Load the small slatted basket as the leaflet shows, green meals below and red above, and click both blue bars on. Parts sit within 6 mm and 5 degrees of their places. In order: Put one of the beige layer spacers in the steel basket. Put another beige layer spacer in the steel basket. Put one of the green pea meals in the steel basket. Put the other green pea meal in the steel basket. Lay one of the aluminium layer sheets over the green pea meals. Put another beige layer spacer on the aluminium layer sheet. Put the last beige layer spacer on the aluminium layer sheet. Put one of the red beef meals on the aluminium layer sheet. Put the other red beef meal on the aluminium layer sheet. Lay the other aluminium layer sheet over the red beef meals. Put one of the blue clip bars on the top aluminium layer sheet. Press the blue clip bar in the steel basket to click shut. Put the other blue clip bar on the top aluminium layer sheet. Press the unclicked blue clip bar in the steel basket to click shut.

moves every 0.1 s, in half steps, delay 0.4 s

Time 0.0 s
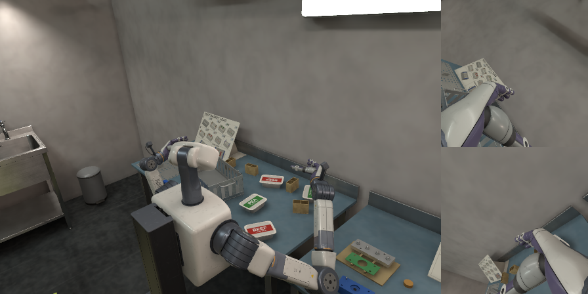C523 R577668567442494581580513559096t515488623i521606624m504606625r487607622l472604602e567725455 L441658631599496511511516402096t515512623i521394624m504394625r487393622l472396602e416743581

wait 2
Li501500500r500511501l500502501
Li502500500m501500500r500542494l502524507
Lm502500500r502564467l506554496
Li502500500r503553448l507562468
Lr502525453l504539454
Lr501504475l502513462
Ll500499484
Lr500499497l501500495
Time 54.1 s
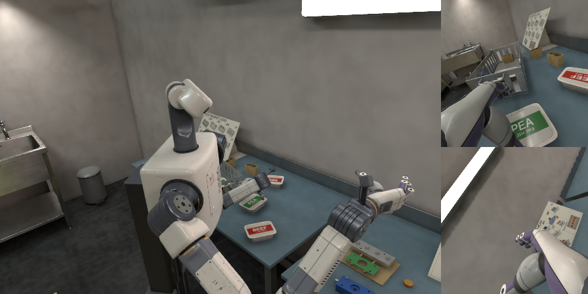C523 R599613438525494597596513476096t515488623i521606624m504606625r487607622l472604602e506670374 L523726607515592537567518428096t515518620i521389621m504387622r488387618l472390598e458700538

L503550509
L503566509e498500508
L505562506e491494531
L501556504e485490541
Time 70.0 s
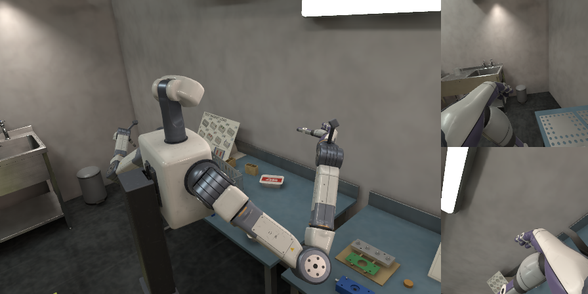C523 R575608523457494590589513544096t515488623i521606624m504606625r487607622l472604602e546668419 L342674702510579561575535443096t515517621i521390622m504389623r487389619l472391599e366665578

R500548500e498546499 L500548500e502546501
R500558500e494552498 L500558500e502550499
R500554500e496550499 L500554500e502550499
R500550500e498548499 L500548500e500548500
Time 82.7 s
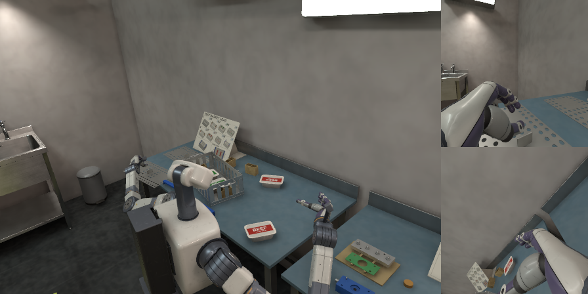C523 R576685524457494590589513544096t515488623i521606624m504606625r487607622l472604602e546746419 L354726726534560573555550433022t515472624i523435626m506435625r490459565l478461559e368727596

L504500507480490496500e505486516
L505498510474488496500e515484527
L507498512470486495500e519478535
L507498512468486496500e523472541
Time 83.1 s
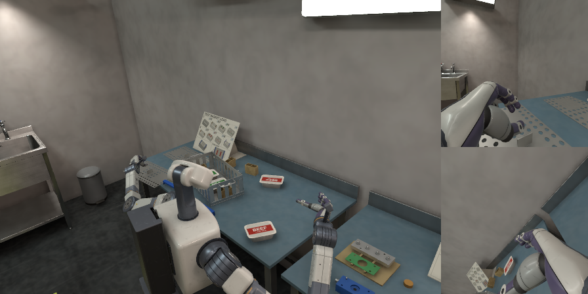C523 R575685524457494590589513544096t515488623i521606624m504606625r487607622l472604602e546746419 L354726726534561571556548432022t515472624i523435626m506435625r490459566l478461560e368726597

L505498512468486496500e526466546
L504498514468488494500
L504500514468488494500
L505500512472490496500
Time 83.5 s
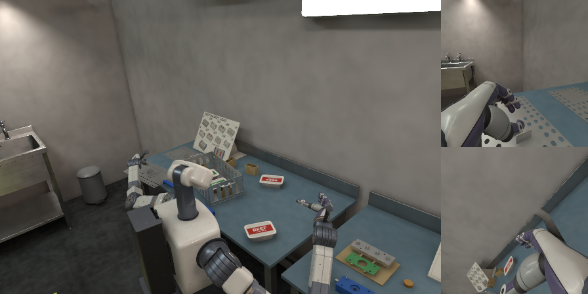C523 R575685524457494590589513544096t515488623i521606624m504606625r487607622l472604602e546746419 L355726728531571563562535430022t515472624i523435626m506435625r490459566l478461560e370724601

L503500509476492497500
hold
L501498502494498500500
hold
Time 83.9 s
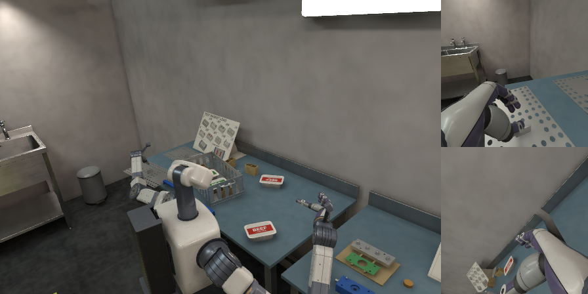C523 R575685524457494590589513544096t515488623i521606624m504606625r487607622l472604602e546746419 L356727730529583547570515430022t515472624i523435626m506435625r490459566l478461560e377713612

hold
hold
L505526506
L507552511
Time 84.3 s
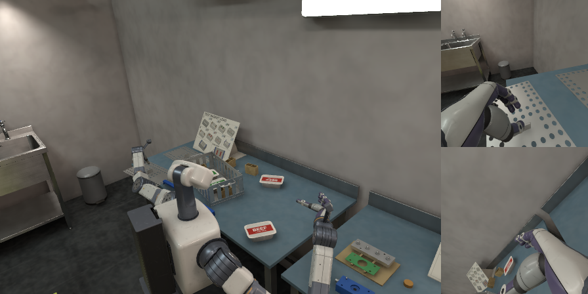C523 R575685524457494590589513544096t515488623i521606624m504606625r487607622l472604602e546746419 L356727730529586542571510430022t515472624i523435626m506435625r490459566l478461560e379709615

L507568511
L504564507
L501558502
L502546501
L500528500
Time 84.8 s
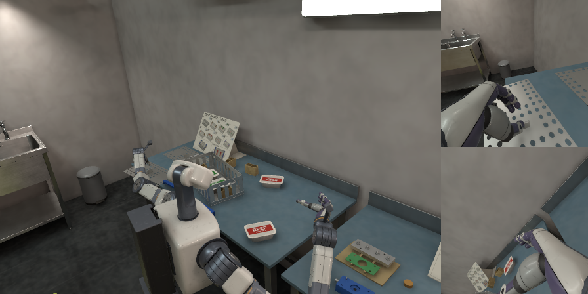C523 R575685523457494590589513544096t515488623i521606624m504606625r487607622l472604602e546746419 L357733732529586542571510430022t515472624i523435626m506435625r490459566l478461560e380711615

hold
hold
Lt500495500i500505500m500505500
hold
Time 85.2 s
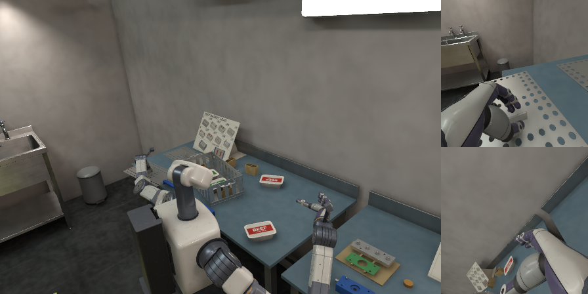C523 R575685524457494590589513544096t515488623i521606624m504606625r487607622l472604602e546746419 L357743732529586542571510430022t515472624i523435626m506435625r490459566l478461560e380714615

Lt500495500i500506500m500505500
Lt500495500i500506500m500505500
Lt500495500i500506500m500505500
Lt500495500i500506500m500505500
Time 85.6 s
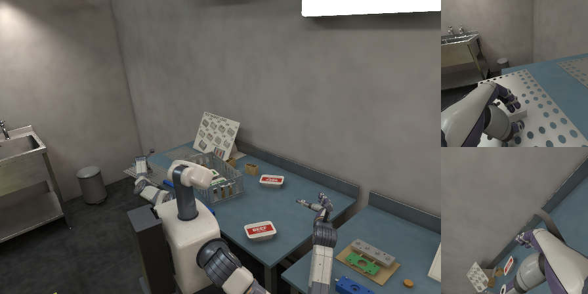C523 R575685524457494590589513544096t515488623i521606624m504606625r487607622l472604602e546746419 L357744732529586542571510430021t515471624i523435626m506436625r490459566l478461560e381714615

Lt500495500i500506500m500505500
Lt500495500i500501500m500505500
Lt500498500i500502499m500502500
Lt500494498i499506498m500503498l501500499
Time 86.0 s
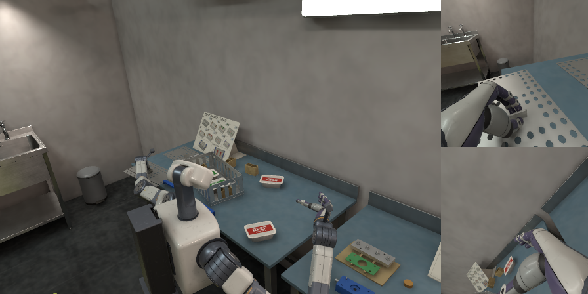C523 R575685524457494590589513544096t515488623i521606624m504606625r487607622l472604602e546746419 L357744732529586542571510430006t515464625i524444626m506443625r490459566l478461560e381714615

Lt501488495i498509497m499505496r500500497l501500497
Lt501484493i498511496m499507495
Lm499507496r500500497
Lt501484494r500500497l501500497
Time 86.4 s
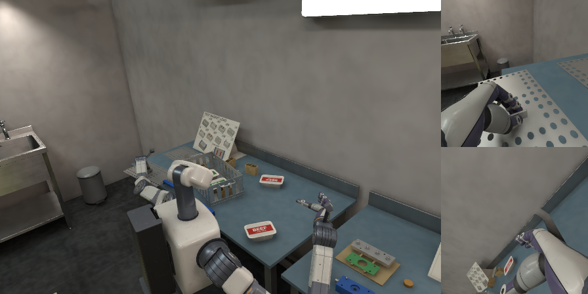C523 R575685524457494590589513544096t515488623i521606624m504606625r487607622l472604602e546746419 L357744732529586542571510430001t515462625i524445626m507446626r490459566l478461560e381714615

L501480498
R500500500 L497444495501502498500r500500497
L491412481503504497500t502483494r500500497l500500498
L480400456503506497500
L477410430504508495500i497508497m500508497r500499497l500500498
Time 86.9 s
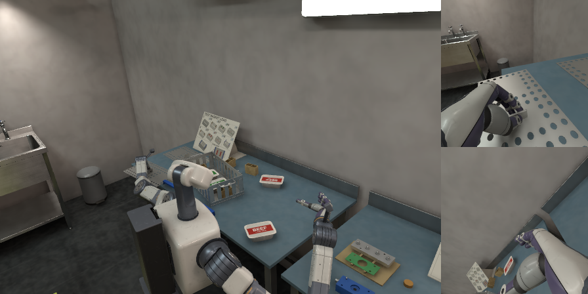C523 R575685524457494590589513544096t515488623i521606624m504606625r487607622l472604602e546746419 L357744732529586542571510430000t515461624i525447626m506447624r490460562l479461556e380714615

L485424412504508495500e465548451
L510438407502508494500
L546446412502506494500m499508496r499499499l500499499
L574450422502508492500
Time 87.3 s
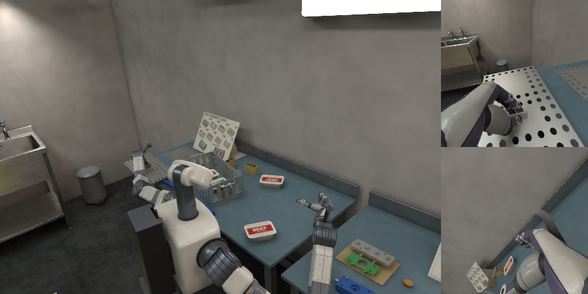C523 R576685524457494590589513544096t515488623i521606624m504606625r487607622l472604602e546746419 L355730729531585542570510429000t514461624i525448625m506446625r490460559l479461554e378713613

L593454430502508492500
L598458438500508492500t503483494r500498499l500499499
L602460441500508494500e498518487
L603462444500510494500e499512491
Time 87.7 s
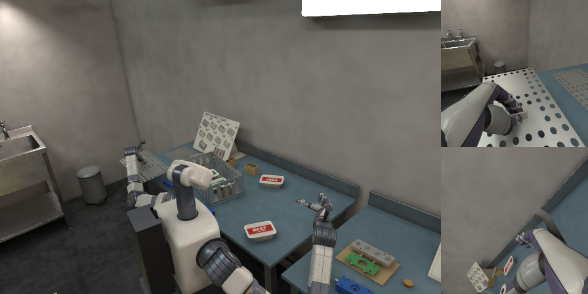C523 R575685524457494590589513544096t515488623i521606624m504606625r487607622l472604602e546746419 L359716710536583543567509426000t515461624i524448626m507446626r490459557l479460552e371725601

L604462446502510492500e501508496
L608464449502508492500e505504504
L608464454500508492500e507498511
L612466457500508492500e509490517
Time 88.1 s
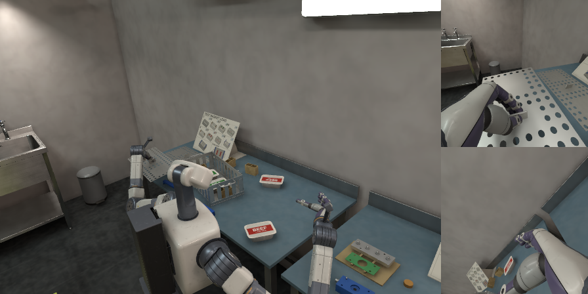C523 R575685524457494590589513544096t515488623i521606624m504606625r487607622l472604602e546746419 L378707697542580542563508423000t515461624i524448626m507447625r490457556l478459551e370729598

L614468462500510492500e505480518
L616470464500508494500e506476523
L617472467500508494500
L618474471502508492500t504483494l500499500
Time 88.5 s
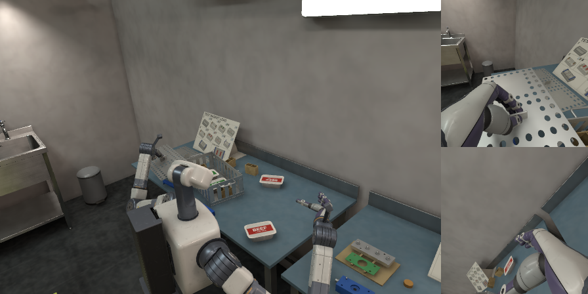C523 R575685524457494590589513544096t515488623i521606624m504606625r487607622l472604602e546746419 L396701688547578542560506421000t515461624i524448626m507447625r490457556l478459551e371730598

L616476475502508492500
L618476478502508494500
L617476479500508494500e526450544
L617478479500508492500
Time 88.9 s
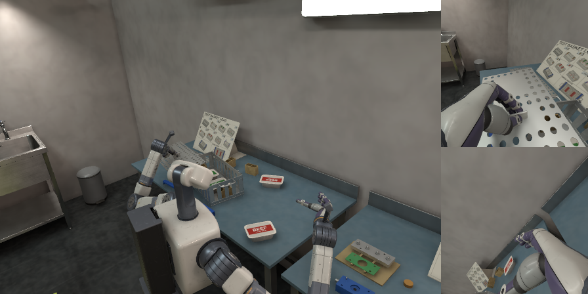C523 R575685524457494590589513544096t515488623i521606624m504606625r487607622l472604602e546746419 L422695681553575540556504417000t515461624i524448626m507447625r490457556l478459551e374724605

L617482479500508492500
L604496482502506494500
L577520486502506494500
L547530491
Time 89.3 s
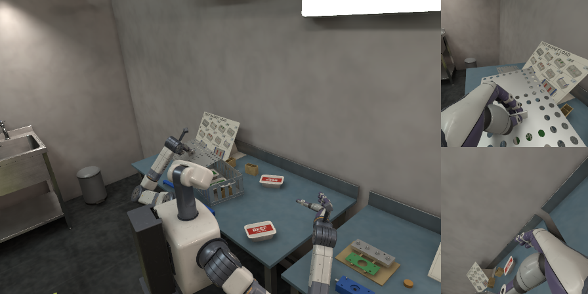C523 R575685524457494590589513544096t515488623i521606624m504606625r487607622l472604602e546746419 L445690676558572538552503415000t515461625i524448626m507447625r490457556l478458551e379715613

L520518496
hold
hold
hold
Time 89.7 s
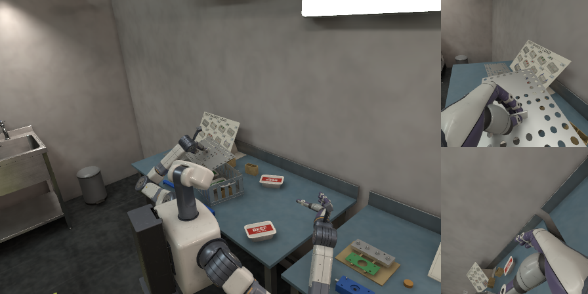C523 R576685524457494590589513544096t515488623i521606624m504606625r487607622l472604602e546746419 L463690673562570536549502413000t515461625i524448626m507447625r490457556l478458551e383710617

L498498499
L498500499
L498510499497496497500
L500522500493492496500
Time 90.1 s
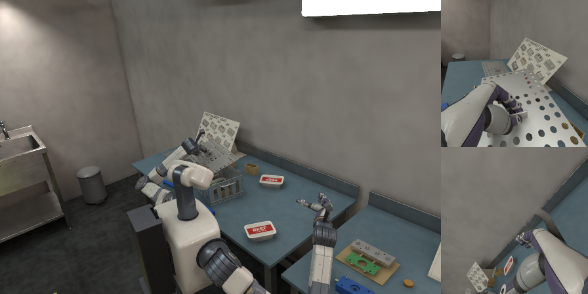C523 R575685524457494590589513544096t515488623i521606624m504606625r487607622l472604602e546746419 L466693673563569535548501412000t515461625i524448626m507447625r490457556l478458551e383710617

L500530500491490495500
L498532499492492498500
L496534499494496498500
L496534501498498499500t505483493
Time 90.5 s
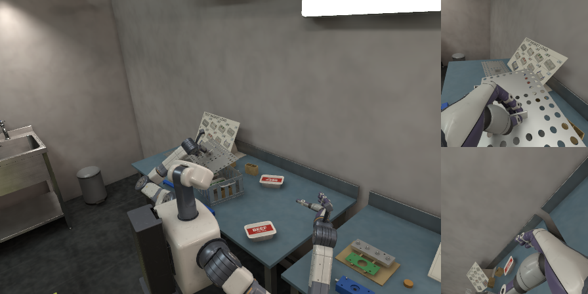C523 R575685524457494590589513544096t515488623i521606624m504606625r487607622l472604602e546746419 L466694673563569535550499413000t515461625i524448626m507447625r490457556l478458551e383710617

L494528506
L493522510
L496522507502500501500
L498524499504500501500
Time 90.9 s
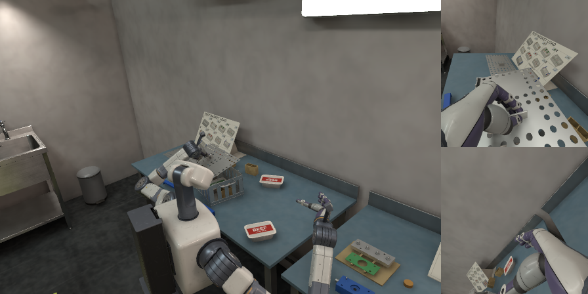C523 R575685524457494590589513544096t515488623i521606624m504606625r487607622l472604602e546746419 L466701673563570535553494416000t515461625i524448626m507447625r490457556l478458551e381712616

L498524493507500504500
L497524491506500506500
L495520490503500509500
L493516489500500513500
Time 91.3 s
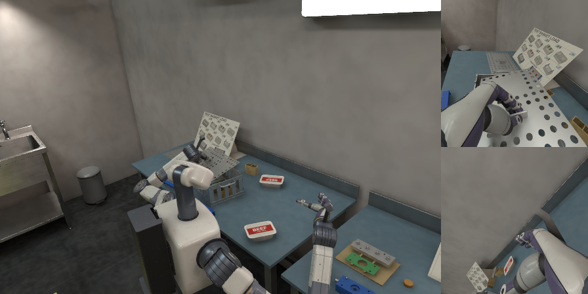C523 R575685524457494590589513544096t515488623i521606624m504606625r487607622l472604602e546746419 L465706674562569536554495416000t516461624i524448626m507447625r490457556l478458551e380715614

L499514491497500516500
L506516495495500517500
L508520500492500519500
L509524505492500519500
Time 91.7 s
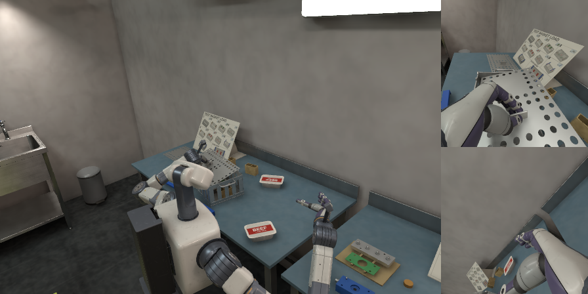C523 R575685524457494590589513544096t515488623i521606624m504606625r487607622l472604602e546746419 L464711673559571538554501416000t516461624i524447626m507447625r490457556l478458551e378716612

L509532505492500519500
L509540505493500517500
L506542502494500513500
L504540501496500507500
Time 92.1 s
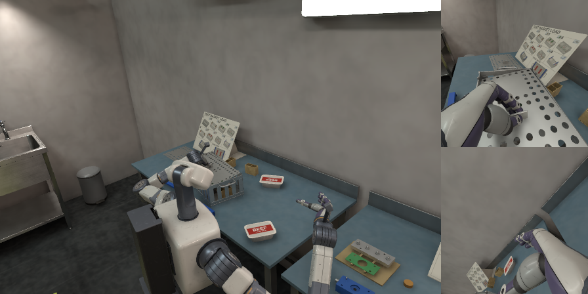C523 R575685524457494590589513544096t515488623i521606624m504606625r487607622l472604602e546746419 L464715672550579535553504416000t516461624i524447626m507447625r490457556l478458551e381712615

L502530501
L500520500
L499510498
hold
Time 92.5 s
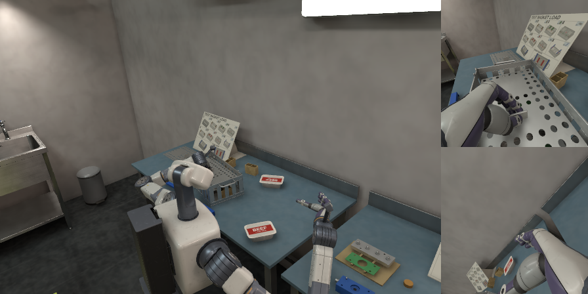C523 R575685524457494590589513544096t515488623i521606624m504606625r487607622l472604602e546746419 L466724673541586531553506415000t516461624i524447626m507447625r490457556l478458551e382710617

hold
hold
L500498500
hold
